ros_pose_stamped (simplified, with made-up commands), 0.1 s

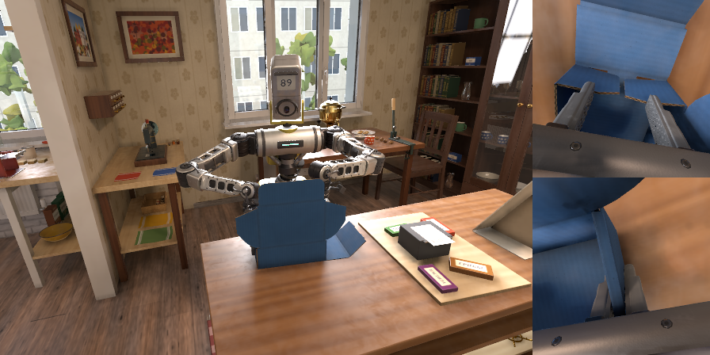R 508 -206 32, 42 0 -91, 0 -100 0, 9. L 484 21 86, 1 -1 -100, 100 -2 1, 63. Base. Camera 1386 -260 636, -93 11 -36, 13 99 -4
right_pose: {position: {x: 0.5083, y: -0.2061, z: 0.0316}, orientation: {x: -0.976, y: -0.002, z: -0.216, w: 0.000}}
right_gripper: {position: 0.0094}
left_pose: {position: {x: 0.4835, y: 0.0205, z: 0.0862}, orientation: {x: 0.714, y: 0.700, z: 0.000, w: 0.006}}
left_gripper: {position: 0.0626}
base: {forward: 0.0000, left: 0.0000, turn_left: 0.000}

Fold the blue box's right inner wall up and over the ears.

right_pose: {position: {x: 0.5092, y: -0.2053, z: 0.0047}, orientation: {x: -0.978, y: 0.002, z: -0.210, w: -0.002}}
right_gripper: {position: 0.0072}
left_pose: {position: {x: 0.4839, y: 0.0215, z: 0.0742}, orientation: {x: 0.714, y: 0.700, z: 0.001, w: 0.001}}
left_gripper: {position: 0.0631}
base: {forward: -0.0001, left: 0.0000, turn_left: 0.000}
